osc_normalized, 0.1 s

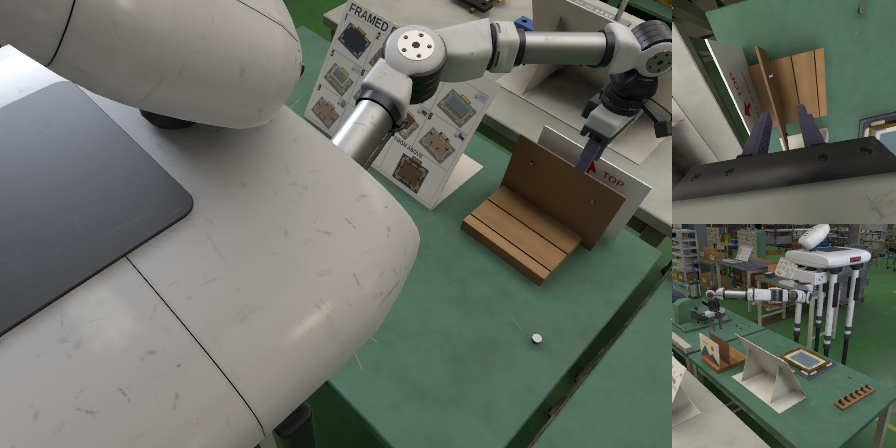R 845 -143 226, -7 0 -100, -100 -1 7, 36. Base. Camera 32 -315 931, 42 43 -80, 72 -69 1

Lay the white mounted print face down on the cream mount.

[0.079, -0.084, -0.005, 0.004, -0.020, 0.001, 0.35, 0.000, 0.000, 0.000]
